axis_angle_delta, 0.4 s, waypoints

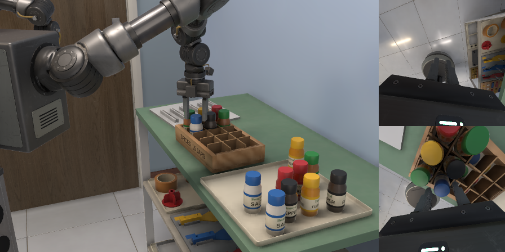R 454 -430 894, 0 0 -100, -2 -100 0, 50. L 526 168 931, 0 0 -100, 19 -98 0, 16. Base. Camera -790 -868 1375, 87 32 -36, 34 -94 -2

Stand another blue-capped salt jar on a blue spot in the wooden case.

right position: -0.9 -0.8 3.0; rotation: -0.13 0.97 0.22 0.4
left position: 0.0 0.0 0.1; rotation: -0.20 0.58 -0.79 0.3
base: -0.1 0.0 0.0
